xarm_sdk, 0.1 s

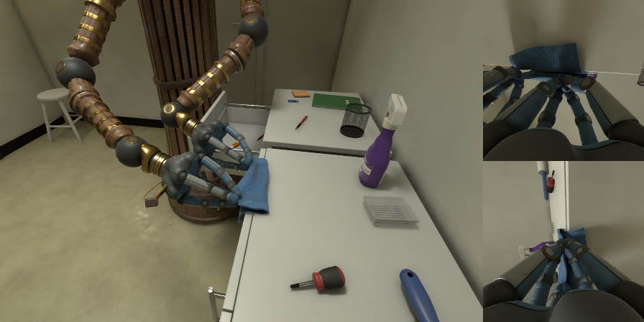R 838 -303 822, 80 55 -24, -54 48 -69, 0, tips 0 -6 182, 9 3 183, 1 14 181, -12 1 182. L 745 -200 828, 89 36 -26, -44 58 -68, 1, tips 0 12 181, 10 -1 183, -1 -8 182, -13 -2 180. Camera 1188 -504 1223, -67 45 -59, 56 83 -1
right.set_servo_cartesian([838.1, -303.2, 821.8, -109.1, 43.2, -68.5])
right.set_gripper_position(0)
right.move_thumb(0.0, -5.7, 181.6)
right.move_index(9.1, 2.9, 183.0)
right.move_middle(0.8, 13.5, 181.1)
right.move_ring(-11.6, 0.7, 182.3)
left.set_servo_cartesian([745.3, -200.0, 828.2, -111.2, 43.0, -82.6])
left.set_gripper_position(5)
left.move_thumb(0.0, 12.5, 181.0)
left.move_index(9.7, -1.0, 182.8)
left.move_middle(-0.8, -8.2, 182.4)
left.move_ring(-12.5, -2.5, 180.0)

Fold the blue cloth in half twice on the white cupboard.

right.set_servo_cartesian([834.6, -309.5, 846.9, -113.0, 42.3, -71.4])
right.move_thumb(0.0, 31.8, 154.3)
right.move_index(-43.2, 0.1, 139.1)
right.move_middle(0.4, -35.5, 140.1)
right.move_ring(37.9, -0.5, 137.4)
left.set_servo_cartesian([735.5, -200.7, 851.1, -114.3, 42.4, -84.3])
left.set_gripper_position(0)
left.move_thumb(0.0, -24.2, 154.2)
left.move_index(-42.3, 0.2, 139.9)
left.move_middle(0.0, 41.9, 138.7)
left.move_ring(34.0, 0.2, 140.4)
